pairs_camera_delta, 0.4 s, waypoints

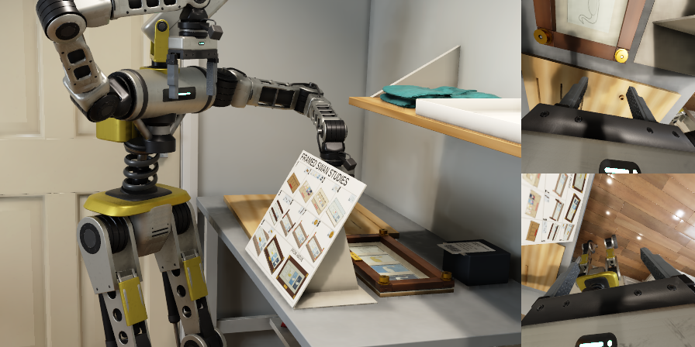R -150 -182 1695, -3 98 20, -62 14 -77, 110. L 192 92 2076, -1 98 19, -97 3 -24, 70. Base. Camera 600, 3 -98 -20

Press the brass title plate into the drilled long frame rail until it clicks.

R: position x=+0 y=+0 z=+0 rotation rx=-0.1 ry=+0.0 rz=+0.0 | L: position x=-15 y=-32 z=+68 rotation rx=+0.4 ry=-0.1 rz=+0.2 | base forward=+0 left=+0 turn_left=+0.0
